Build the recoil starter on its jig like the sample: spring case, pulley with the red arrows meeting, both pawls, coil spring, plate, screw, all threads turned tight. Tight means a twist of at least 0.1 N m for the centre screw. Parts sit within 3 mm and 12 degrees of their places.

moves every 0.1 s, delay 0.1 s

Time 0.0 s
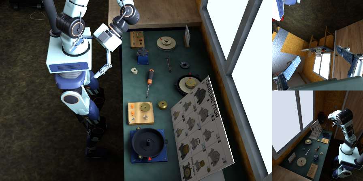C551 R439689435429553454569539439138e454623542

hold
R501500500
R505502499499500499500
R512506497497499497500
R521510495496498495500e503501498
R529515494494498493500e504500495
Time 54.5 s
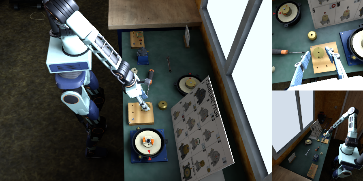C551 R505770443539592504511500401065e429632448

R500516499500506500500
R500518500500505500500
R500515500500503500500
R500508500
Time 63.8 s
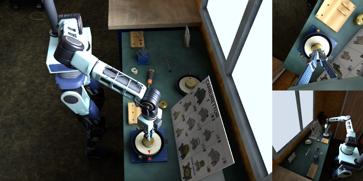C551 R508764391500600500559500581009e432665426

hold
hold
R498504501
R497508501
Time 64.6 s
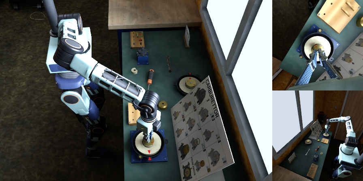C551 R507768391500600500559499581009e432667426

hold
R500500500500523500500
R500500500500545500500
R500500500500553500500e507489506
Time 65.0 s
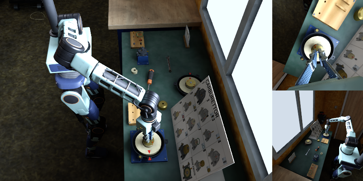C551 R507768391501600500582500557009e433664427

R499500500501554500500
R499500500501554500500
R499500500501554501500e509492506
R499501500501554501500
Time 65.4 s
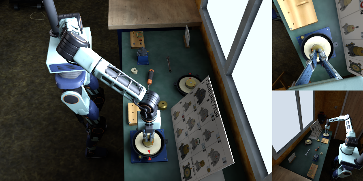C551 R507768391501600500598499481009e437660430

R498501500501555500500
R498501500501555500500
R498501500501554501500
R498501500501553501500e511494507
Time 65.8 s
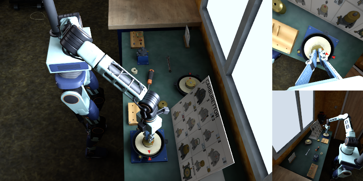C551 R508767391501600500553499415009e441656433

R497501500501554501500
R497501500501554501500
R497501501501554501500
R497501501501554501500e511496507
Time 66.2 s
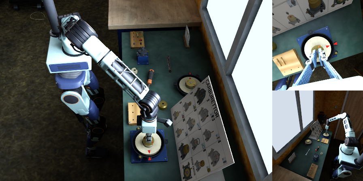C551 R508767391501600499475499403009e446653437

R497501501502555501500
R497501501502555501500
R497502501501555501500
R497502501501554501500
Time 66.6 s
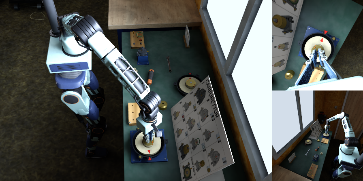C551 R508767391500600500412500452009e451651441

R497502501501554501500
R497502501501554501500e511498508
R497502501501555501500
R497502501501554500500
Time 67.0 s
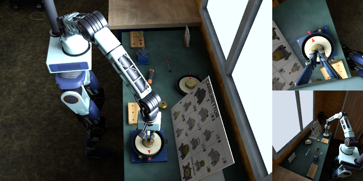C551 R508767391500600500408500540009e456650445

R497502501501554500500
R497502501501554501500
R497502501501554501500
R497502501501554501500e512501509
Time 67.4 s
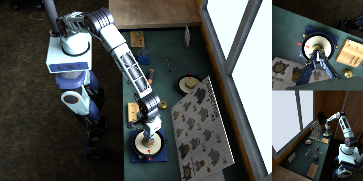C551 R507767391501600500456500590009e462649449

R498502501501555501500
R497502500501555501500
R497502500501554501500
R497502500501554501500e512504508
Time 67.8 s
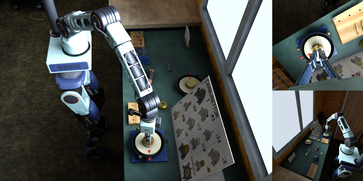C551 R508767391501600500545499589009e467649454

R497503499501550501500
R497502499500532501500
hold
R497502499500502501500
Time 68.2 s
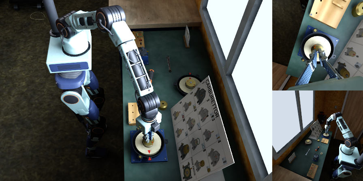C551 R508767391501600500575499566009e470650456

hold
hold
R498502499500499501510
R500502500500498501509
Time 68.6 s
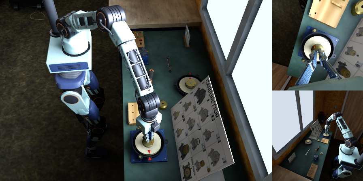C551 R508767391501600500576499565009e470650456

R500499500500491501500
R501496501500481501500
R501495501500467500500
R500498501500454500500
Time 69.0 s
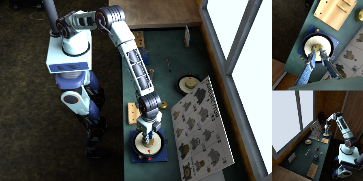C551 R508766391500600500555500584018e469649455

R499501500500448500500
R500500500500446500500
R500499500499446500500
R500500500499446500500
